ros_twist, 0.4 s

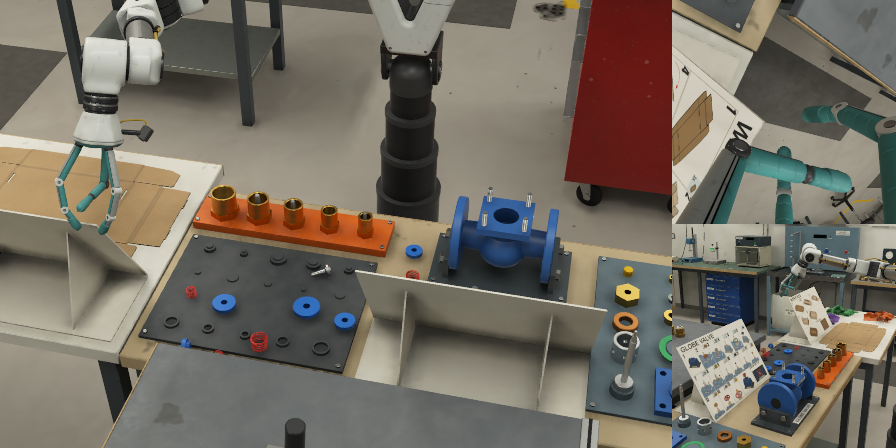R 772 -441 271, 47 -1 -88, 88 -3 47, 58, tips 0 54 154, 23 13 199, -23 13 199. Base. Camera 2018 333 1445, -74 -19 -65, -24 97 -2

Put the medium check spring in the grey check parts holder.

twist: {linear: {x: 0.000, y: -0.011, z: -0.004}, angular: {x: 0.01, y: 0.00, z: 0.00}}
gripper: {position: 0.058}
thumb: {thumb_x: 0.000, thumb_y: 0.000, thumb_z: 0.000}
index: {index_x: 0.000, index_y: 0.000, index_z: 0.000}
middle: {middle_x: 0.000, middle_y: 0.000, middle_z: 0.000}
cmd_vel: {linear: {x: 0.005, y: 0.052}, angular: {z: 0.000}}
